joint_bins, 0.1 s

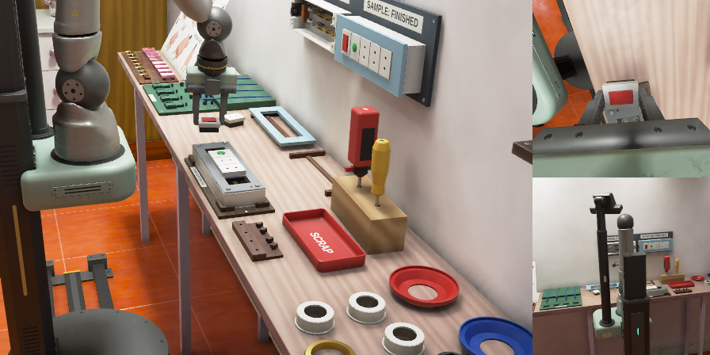R joints 27 -2 15 141 7 44 -99, 314 -41 93, -4 9 -100, 99 -15 -5, 49. Torso joints 412. Base. Camera -59 -1523 619, 30 86 -40, 95 -32 3

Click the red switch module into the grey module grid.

134 134 121 123 123 130 109 85 128 128 128 128
